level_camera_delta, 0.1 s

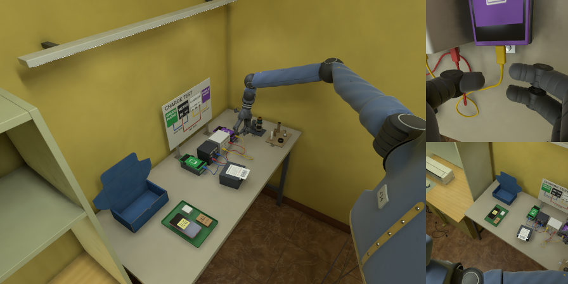R 136 978 1319, -21 94 -28, 65 35 67, 27, tips 0 -26 159, 15 23 160, -15 23 160. Base. Camera 1047, -3 62 79, 100 4 0

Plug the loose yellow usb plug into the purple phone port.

R497458492504501500505t500499500i500503500m500503500 B500500500
